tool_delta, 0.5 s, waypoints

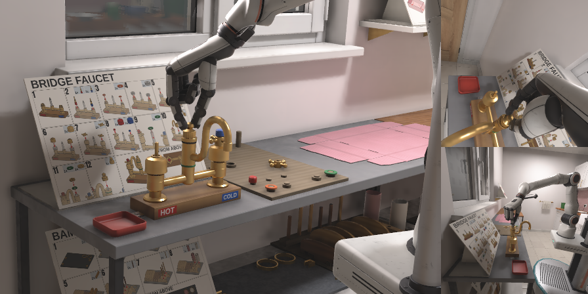R -52 365 1575, 0 100 -1, -100 0 7, 0, tips 11 55 177, 34 79 179, 9 63 100, -14 58 89, -31 58 79. Base. Camera 559, 1 26 97, 100 -4 0

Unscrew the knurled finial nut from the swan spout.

R499500502500500500503t499493500i500505499m499500500r500500499l500500500 B500500500
